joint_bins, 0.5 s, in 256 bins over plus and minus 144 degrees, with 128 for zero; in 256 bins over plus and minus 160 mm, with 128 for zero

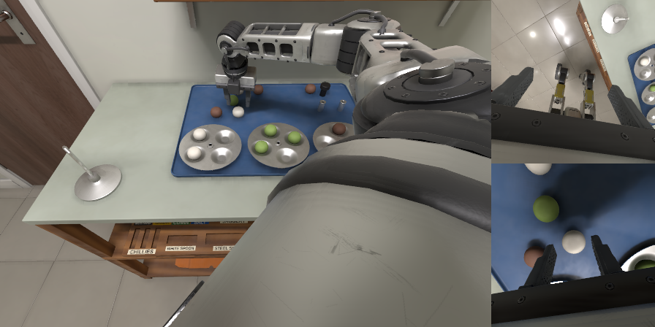R joints 62 68 -71 80 -110 77 73, 472 -496 62, 11 -18 -98, -86 -50 0, 52. L joints 141 16 -122 68 -40 98 -138, 461 108 434, 0 0 -100, 0 -100 0, 110. Torso joints 394. Base. Head -51 52. Camera 88 -58 480, 39 -48 -79, -78 -63 0

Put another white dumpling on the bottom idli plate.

127 128 128 127 128 127 127 114 128 128 128 128 128 128 128 255 128 128 128 128 128 128
